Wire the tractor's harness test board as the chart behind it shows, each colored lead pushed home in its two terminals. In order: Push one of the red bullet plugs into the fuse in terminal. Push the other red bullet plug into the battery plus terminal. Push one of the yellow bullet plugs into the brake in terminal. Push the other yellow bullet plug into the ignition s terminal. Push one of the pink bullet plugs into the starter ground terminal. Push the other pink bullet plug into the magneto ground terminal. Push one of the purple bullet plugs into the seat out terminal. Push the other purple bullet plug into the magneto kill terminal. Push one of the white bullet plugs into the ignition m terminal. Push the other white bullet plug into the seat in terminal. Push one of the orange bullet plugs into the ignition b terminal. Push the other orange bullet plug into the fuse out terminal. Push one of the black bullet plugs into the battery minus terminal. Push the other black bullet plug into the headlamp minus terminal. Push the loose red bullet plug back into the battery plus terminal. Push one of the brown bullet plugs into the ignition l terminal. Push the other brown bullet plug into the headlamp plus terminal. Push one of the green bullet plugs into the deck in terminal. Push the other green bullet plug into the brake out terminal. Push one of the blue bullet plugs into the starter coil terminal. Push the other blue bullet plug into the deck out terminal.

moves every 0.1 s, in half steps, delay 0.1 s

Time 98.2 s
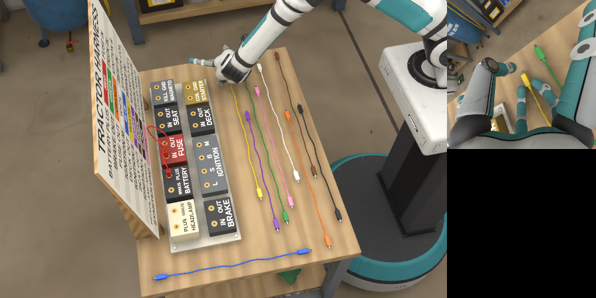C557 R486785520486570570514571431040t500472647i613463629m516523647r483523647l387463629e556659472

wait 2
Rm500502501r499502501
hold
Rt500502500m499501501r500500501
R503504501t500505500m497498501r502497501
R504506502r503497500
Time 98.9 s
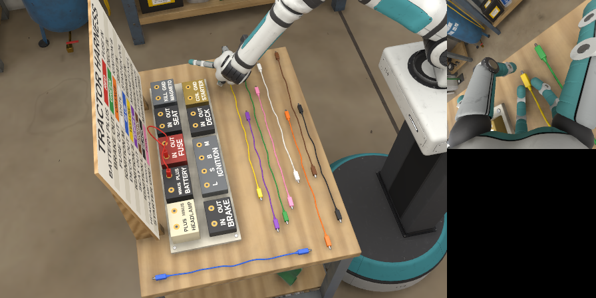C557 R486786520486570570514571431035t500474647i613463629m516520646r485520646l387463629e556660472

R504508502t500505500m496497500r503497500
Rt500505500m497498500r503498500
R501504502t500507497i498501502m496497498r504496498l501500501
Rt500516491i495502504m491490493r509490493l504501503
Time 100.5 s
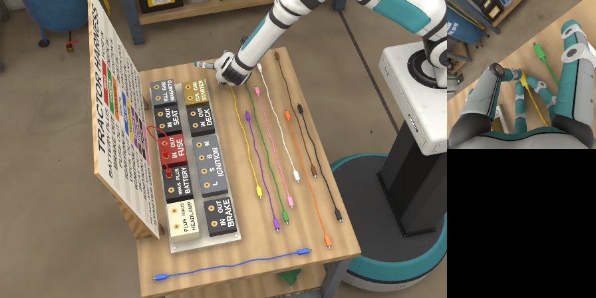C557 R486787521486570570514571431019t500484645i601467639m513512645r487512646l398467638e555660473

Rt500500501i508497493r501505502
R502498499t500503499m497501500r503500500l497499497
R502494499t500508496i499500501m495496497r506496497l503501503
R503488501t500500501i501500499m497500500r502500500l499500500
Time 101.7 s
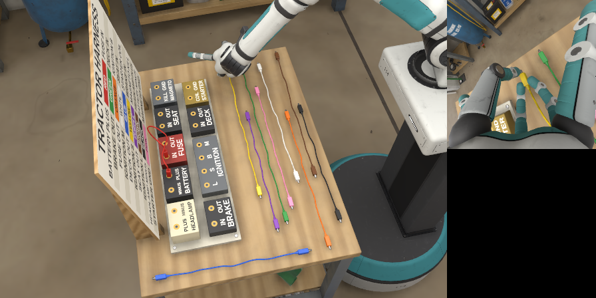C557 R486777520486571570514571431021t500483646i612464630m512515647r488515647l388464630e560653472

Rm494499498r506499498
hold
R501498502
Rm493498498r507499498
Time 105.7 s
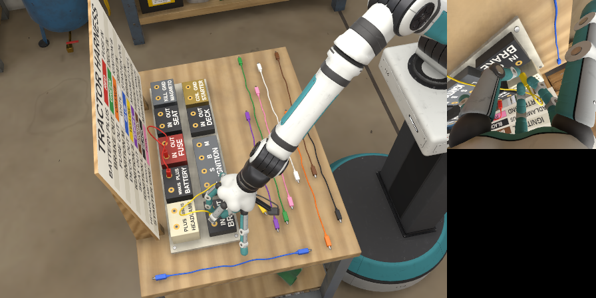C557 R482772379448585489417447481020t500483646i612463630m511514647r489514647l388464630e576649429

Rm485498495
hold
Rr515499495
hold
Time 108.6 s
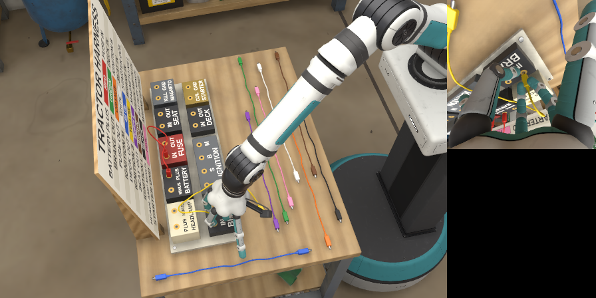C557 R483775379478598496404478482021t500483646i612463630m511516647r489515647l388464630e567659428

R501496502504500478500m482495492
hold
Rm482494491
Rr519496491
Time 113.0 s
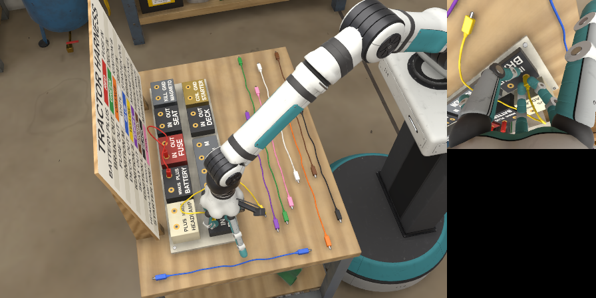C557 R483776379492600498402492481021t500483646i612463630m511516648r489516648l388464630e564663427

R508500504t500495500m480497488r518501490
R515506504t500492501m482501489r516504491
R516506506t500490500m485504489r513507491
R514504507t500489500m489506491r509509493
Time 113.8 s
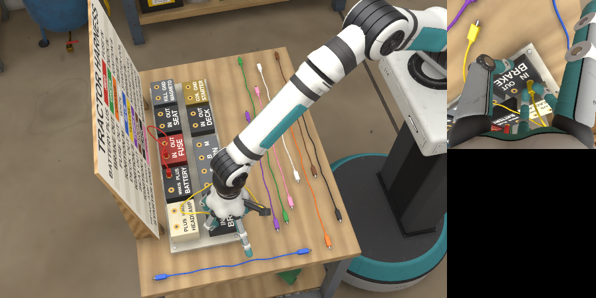C557 R487778380492600498402492481056t500463647i612463630m513533642r489534642l388464630e566661428

R508496504m495503499r501504500
R508498504m497501500r500502501
R509498503m498499501r499501502
R511498505m499498502r498499503
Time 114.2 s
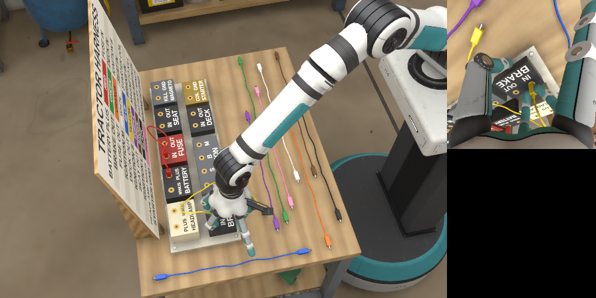C557 R489778380492600498402491481062t500462647i612463630m513537643r487538643l388464630e567660428

R508500504m500497502r497498503
Rm502497502r495495502
R504500502m502497502r494494502
Rm506496502r494495501
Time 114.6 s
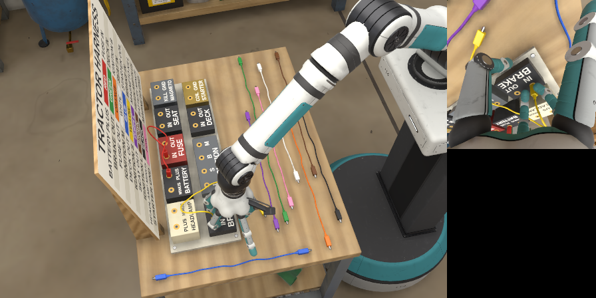C557 R490778381492600498402491481060t500462647i612463630m515534645r482534646l388464630e567659428

R504494502m507497501
R505488504r498498500
R505478504m504500500
R504470502m502500500
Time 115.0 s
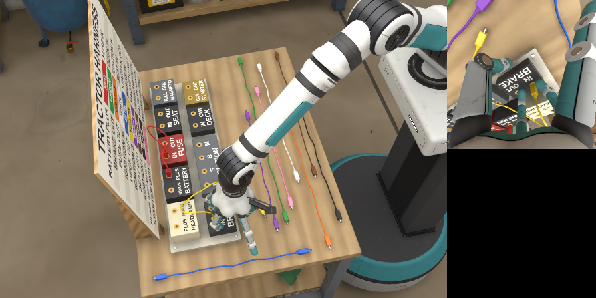C557 R490776381492600498402491481060t500462647i612463630m521531646r478531647l388464630e568658428

R503476501
hold
hold
hold
R502478503t500502500i501500499m499499500r501498500
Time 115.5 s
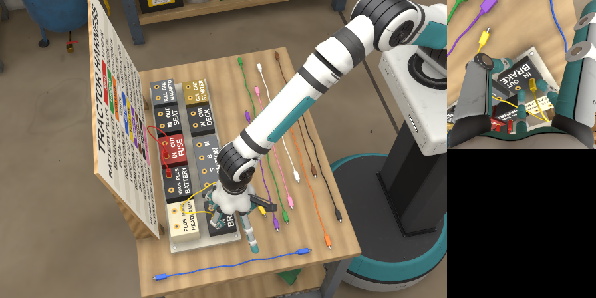C557 R490774381492600498402492481060t500462647i612463630m522531647r478531647l388464630e569657429

R502458503500502500500t500505500m497496500r503496500
R503448505501510494500r503496500
R503452505501518487500t500505500m497496500r503496500
R501452504500524483500t500505500m497496500r503496500
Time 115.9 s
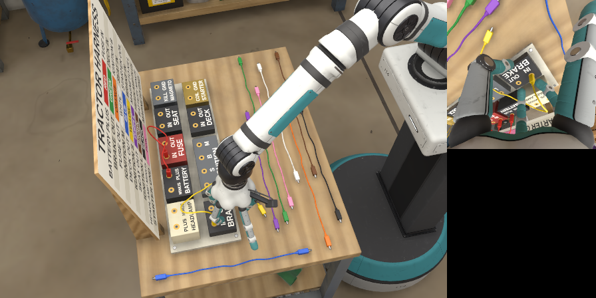C557 R491765381494600499401494486052t500466647i611464631m520527647r480527647l388464630e570654430

R502452506501526480500t500505500m497496500r503496500
R506452508501528480500t500503499m498498499r502497499
R508454512500530478500t500512495i499500500m493491496r507490496l501500501
R513458515498530479500t500501500i502499498m499500500r501499500l499499499
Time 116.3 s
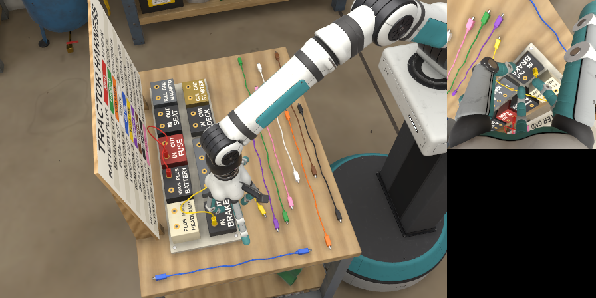C557 R492755382509600499401509507042t500472646i611464631m517524646r483523646l388464630e568656432

R517464522497528481500t500507498i501500499m496495498r504495498l501500500
R523478528495528479500t500495503m502503502r498504502l498499498
R528496534495530479500i503499497r498503501
R528512534494530480500
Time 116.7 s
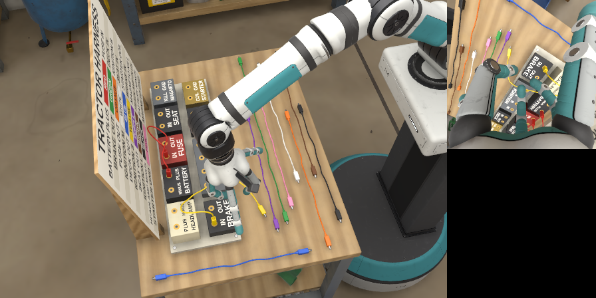C557 R496749386524597493407525528034t500476645i609465632m515521645r486520645l388463630e567654436

R526522531492530481500
R523530528490530482500i504499496
R522534526488528482500i503499497
R523536523488528482500
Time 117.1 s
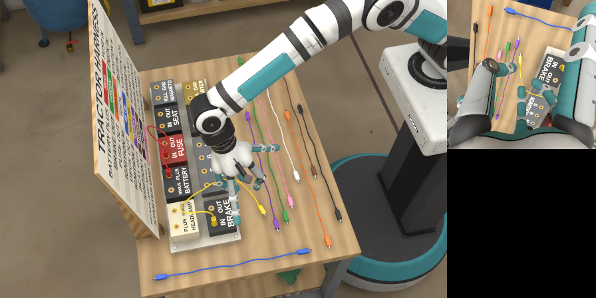C557 R502755392534592480420539546040t500472647i611464631m516523646r484523646l387463629e565653441

R521538520489530483500i503499497
R518538517487530485500
R516540513485528486500
R515542512485528486500
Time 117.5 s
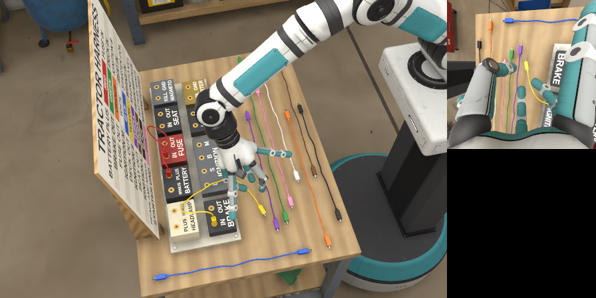C557 R506763395539585464438553558040t500472647i612464630m516523646r484523646l387463629e562655446

R514544507485530486500
R512544504485530488500
R511542502483528490500
R507534503486522493500
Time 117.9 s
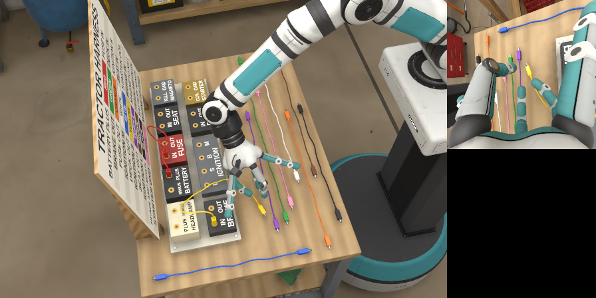C557 R508773395537576446458565563040t500472647i612464630m516523646r484523646l387463629e559658449

R504524502491516497500
R503512501496508498500
R503504501
hold
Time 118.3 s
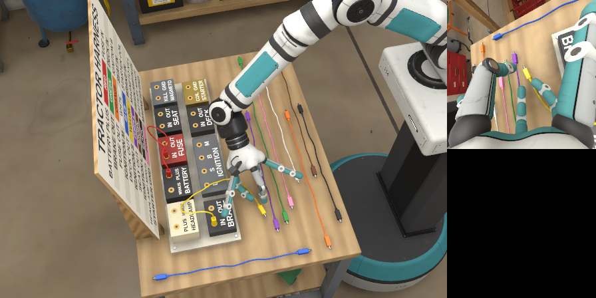C557 R509778395534571438466570563040t500472647i612464630m516523646r484523646l387463629e557660450

hold
R509500489500502500500
R516506477500506500500
R514516481
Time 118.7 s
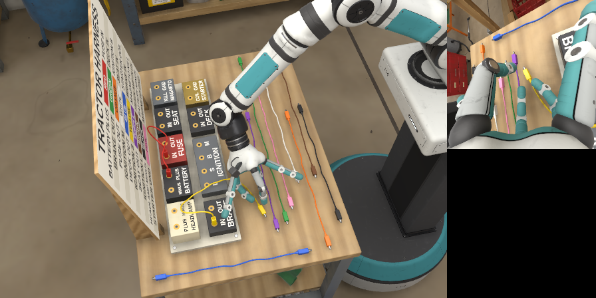C557 R510779393533571438467570563040t500472647i612464630m516523646r484523646l387463629e558660449

R507524493
R503526501
R501522502
R501514502
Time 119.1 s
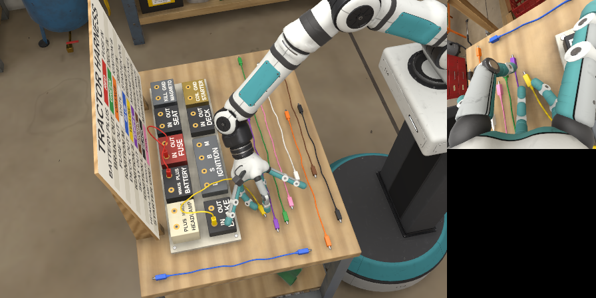C557 R511784391532571438468570563040t500472647i612464630m516523646r484523646l387463629e556663448

R501508502
hold
hold
Rr500501501
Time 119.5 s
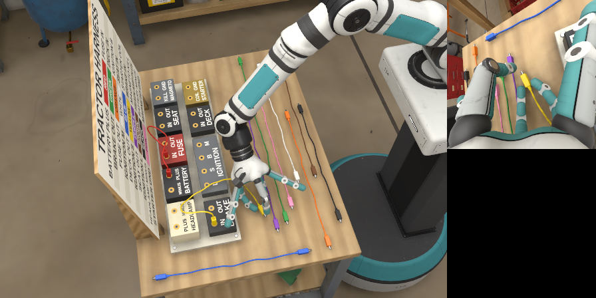C557 R511786391532571438468570564038t500472647i612464630m516521646r484521646l387463629e555664448

Rm501502501
Rt500502500i501500499m500500501r501501501
R503502501t500506500m498497501r503498501
R503504501r503497501
R504504502t500506499i502499498m497497500r503497500
R502504503t500502500
Rt500508496i501499499m496496497r504496497l502501501
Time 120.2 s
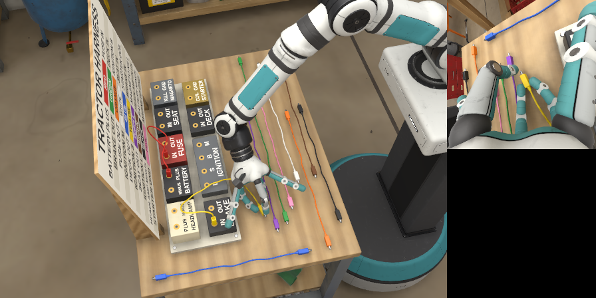C557 R511787391532571438468570564026t500479646i611464631m513517646r487517646l387463629e555664448

Rt500515492i498501502m492491494r508491494l504502504
Rt500520487i494502505m488486490r512486490l506502505
Rt500514491i492503506l506502505
Rt500506496i493502506m490492493r510492493l506502505
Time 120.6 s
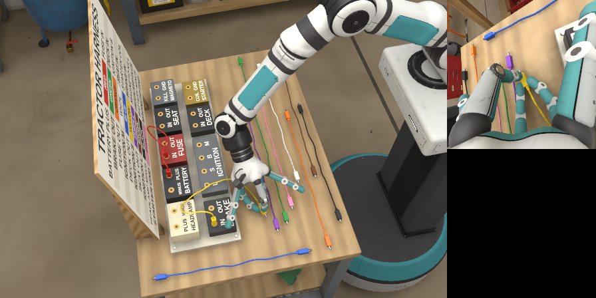C557 R511787391532571437468570564006t500496637i608465634m511508642r488508642l391465633e555664448

Rt500498503i494502505m492498497r508498497l506502505
Rt500493506i494502504m494502500r506502500l506502504
Ri495501503l506502504
Rt500494504m495503501r505503501l506502504
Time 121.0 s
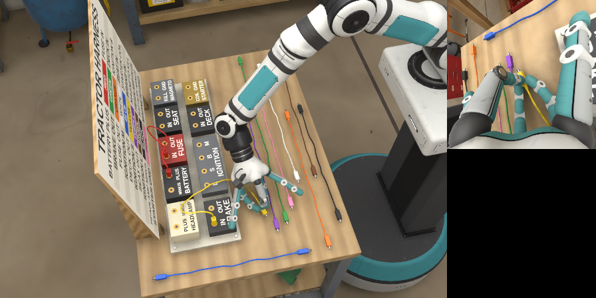C557 R511787391532571437468570564007t500494639i600468640m512508643r488508643l399467639e555664448

Rt500488506i514496489m501507504r499507504l488496490
Ri514496489m501508504r499508504l488496491
Ri510497492m500508503r500508503l488496491
Ri504498496m498506501r502506501l494498495
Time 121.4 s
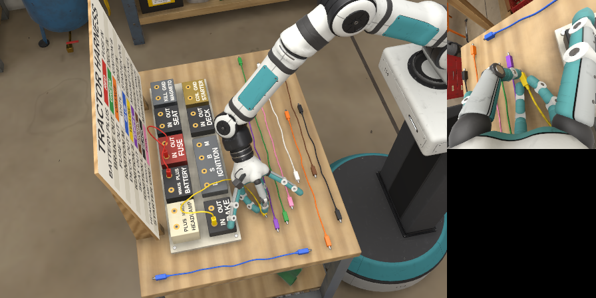C557 R511787391532571437468570563022t500482646i610464632m513514647r487514647l391465632e555664448

Ri502499498m498505501
Rt500501500m498502500r502502500
R501498502t500503499i500500499m497498499r503498499
R501494502t500508496i497501503m494494496r506494496l502501502
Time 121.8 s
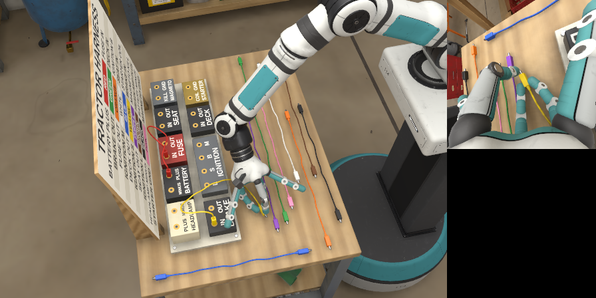C557 R511787391532571437468570563023t500482646i612463629m513516647r487516647l387463629e555664448

R501488502t500514493i494502505m491489493r510489493l505502505
R504480502t500514492i494502505m490488492r511488492l507502506
R504472502t500508495i494502505l507502506
R501466502t500489507i505499496m500506503r500506503l496498496
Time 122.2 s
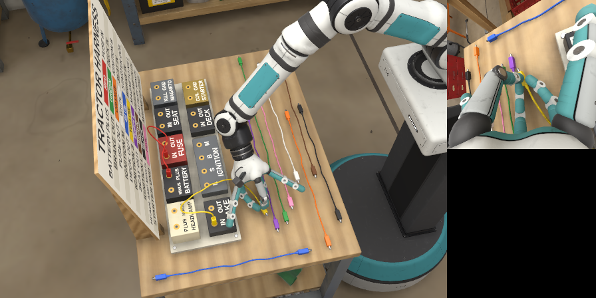C557 R511783391532571437468570564004t500496638i606465635m512506643r489506643l393465635e557662448

R501466502t500485509m501508504r499508504
R501468502i506498495m500509504r499509504l495498496
R502476503t500495502m498507502r502507502l496499497
R502482503m496505501r503505501
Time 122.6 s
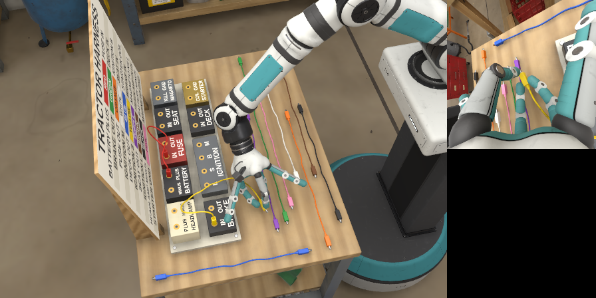C557 R511777391532571437468570564023t500482647i612464630m513515648r487515648l389464630e559658449

R501490502t500501499r504503500
R501494502m496501499
Rm496499499r504499499
Rm495498498r504498498
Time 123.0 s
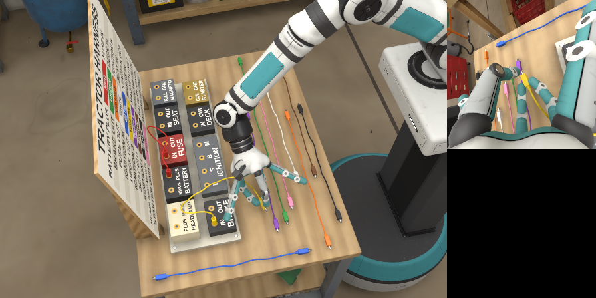C557 R511775391532571437468570564025t500483646i613463629m512519649r488518649l388464630e560657449

Rm495497498r505497498
Rm495496498r505497498
R499498503501500502500m495496497r506497497
R494484506506496506500m494496497r506497497
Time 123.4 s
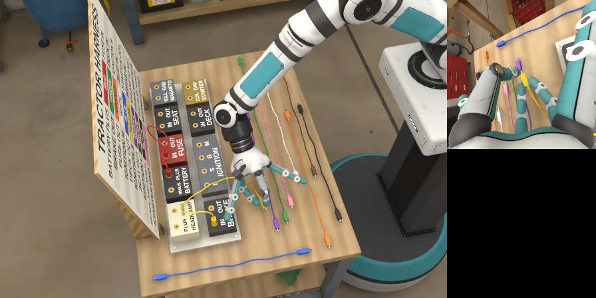C557 R511775391532571438468570564023t500483646i613463629m512516648r488517648l388464630e560657449

R489464512513490508500r506497497
R481456518519484511500r506497497
R474460522523480513500m493497497
R469464526523480516500r507497498
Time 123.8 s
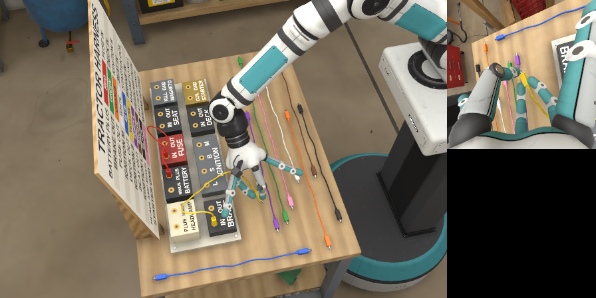C557 R507768395532581452455558568021t500483646i613463629m512515647r488515647l388464630e563653448

R469466528523480516500
R469468528524480518500m493498497r508498498
R469470528522480519500
R467472530521480520500m492498497
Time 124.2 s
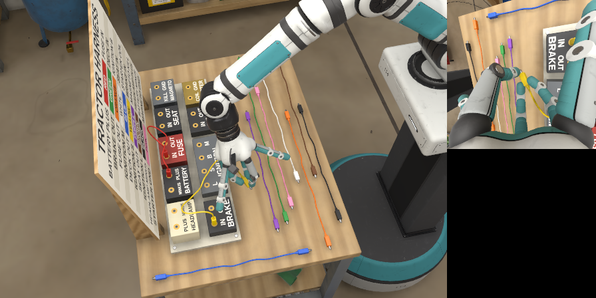C557 R499762401526592471438539568020t500483646i613463629m512514647r488514647l388464630e566650447

R467472530521480520500
R467472530519480521500r508499497
R467474530519480521500m491498497r509499497
R465476531517480522500
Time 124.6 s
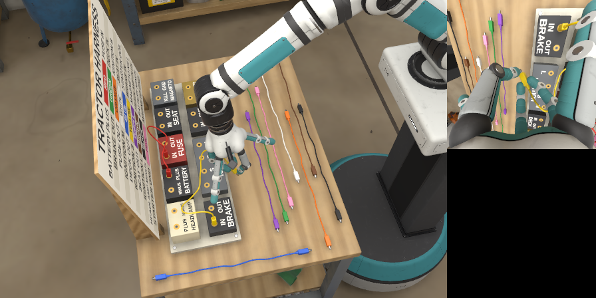C557 R491756408515598488424519562020t500483646i613463629m512514647r488514647l388464630e568648446

R465478531517480525500r509499497
R466480532517480525500
R465484531516480523500m490499497
R464494529514480524500r510499497
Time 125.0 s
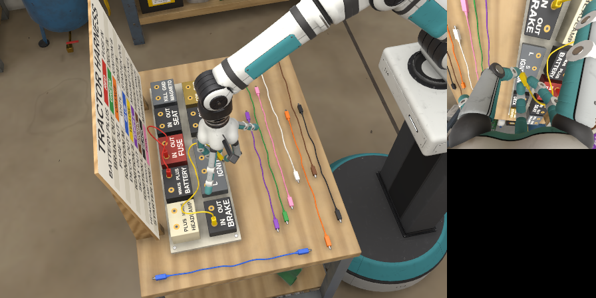C557 R482753415498600501414497550020t500483646i613463629m512514647r488514647l388464630e571646446

R466506528513480527500m490499496
R476524518513480527500r510500496
R488542508511480527500m489499496
R497550502509480528500
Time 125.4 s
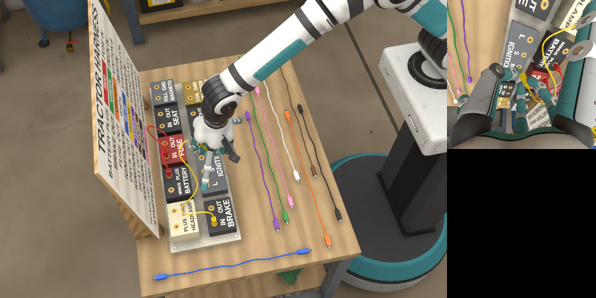C557 R476758419477597509410476535020t500483646i613463629m512514646r488514647l388464630e572645445

R501552502509480528500r511500497
R501552502509480528500
R501550502506482527500
R504540502504484524500m489499496r512499496
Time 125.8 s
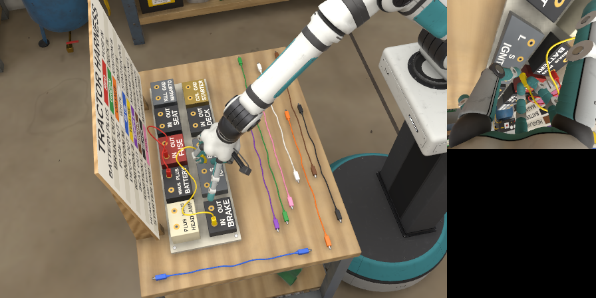C557 R475769419456589510413455519020t500483646i613463629m511514647r488515647l388464630e572645443

R506524501502488518500m488499496
R504510499501492509500
R503504501
Rr513498496
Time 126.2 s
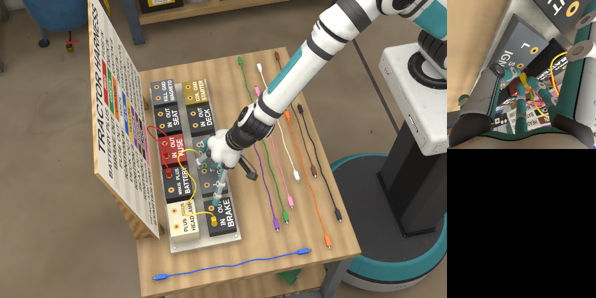C557 R475773418449586508415448513020t500483646i613463629m511514647r488515647l388464630e572646442

hold
Rm488498496
Rr513498495
Rm487498496
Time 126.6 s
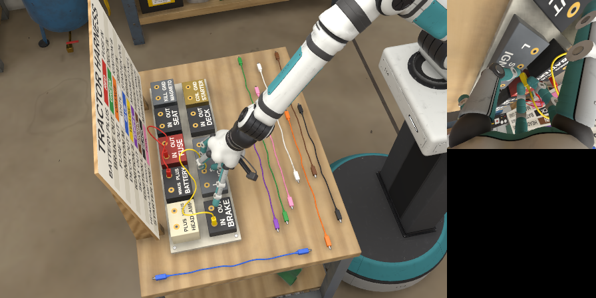C557 R475773418449586508415448513020t500483646i613463629m511515647r489515647l388464630e572646442

R497502502r514498495
R488508503
R488512503r514498495
R497510502
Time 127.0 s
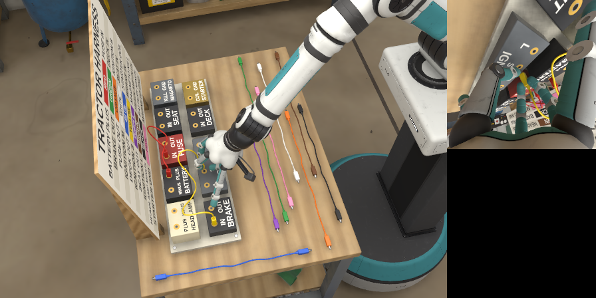C557 R473775419449586508415449513020t500483646i613463629m511515647r489515647l388464630e570648442

R501506502m486498495
R503504501r514498494
R504504502
R508504502r515498494
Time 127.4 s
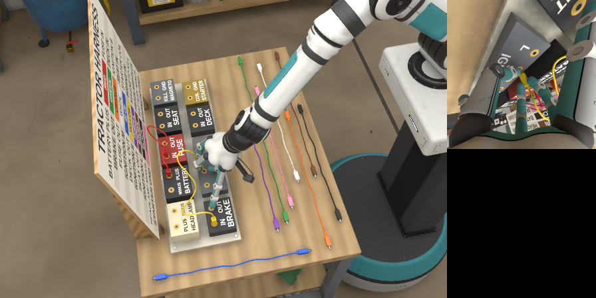C557 R473776418449585508416448513020t500483646i613463629m511515647r489515647l388464630e570648442

R508502504498500494500m486497494r515497494
R505500504497500485500
R504500502498500479500
R504498502497500473500
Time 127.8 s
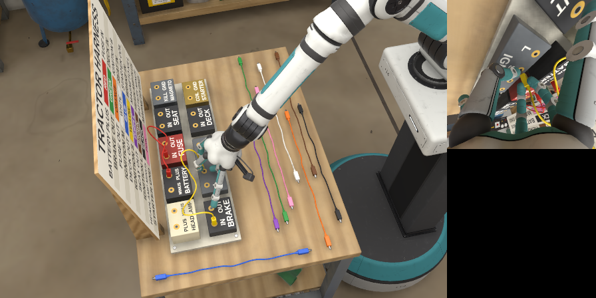C557 R474775418456590507411456514021t500483646i613463629m511515647r489515647l388464630e569649442

R505498504494500470500m485496494r515496494
R505498504494500470500
R506498501495500467500r516496494
R506498501495500467500m485496493
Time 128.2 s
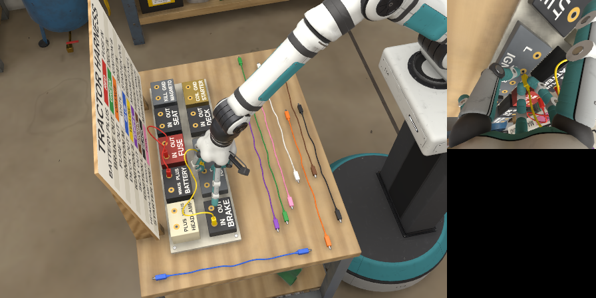C557 R475775418477597504404477515020t500483646i613463629m511515647r489515647l388464630e565652444

R503496501494500470500r516496493
R504496502497500481500
Rm484496493
R504500502
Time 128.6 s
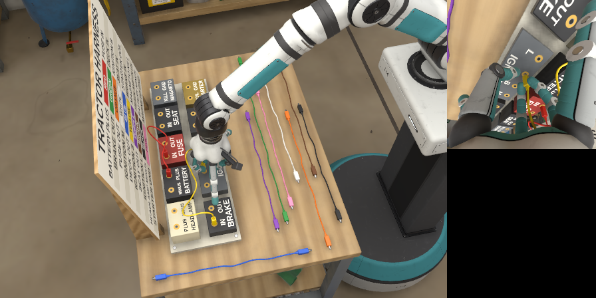C557 R475774418491600502402491516020t500483646i613463629m511515647r489515647l388464630e562656445

Rm484495493
hold
hold
R501502502r516495492
Rm483495492
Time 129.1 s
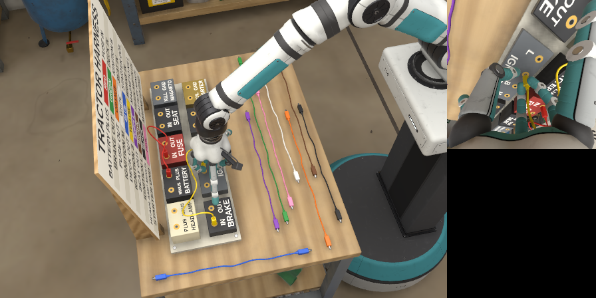C557 R475775418491600502402491516020t500483646i613463629m511515647r489514647l388464630e562656445

R504502502
R504504502m483495492
Rr517496493
R501504502
